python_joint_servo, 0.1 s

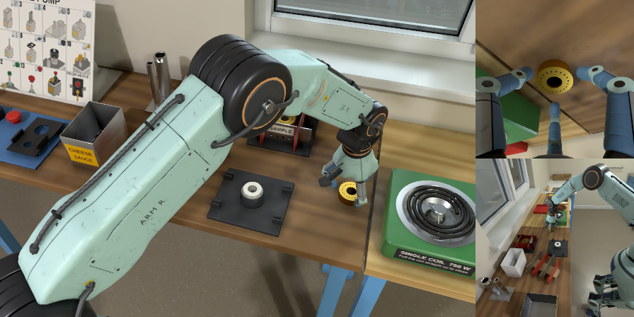R joints 9 48 76 2 39 -59, 621 -107 854, 16 -3 -99, 65 75 9, 69, tips 0 -42 147, 37 21 147, -37 21 147. Torso joints 277. Base. Camera -11 -336 1624, 50 47 -73, 67 -74 -2
arm.servo_j([0.164, 0.833, 1.332, 0.031, 0.676, -1.036])
arm.gripper.move(0.069)
arm.move_thumb(0.000, -0.042, 0.147)
arm.move_index(0.037, 0.021, 0.147)
arm.move_middle(-0.037, 0.021, 0.147)
torso.move(0.277)
base.move(0.000, 0.000, 0.000)

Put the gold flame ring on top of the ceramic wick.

arm.servo_j([0.164, 0.871, 1.296, 0.031, 0.701, -1.036])
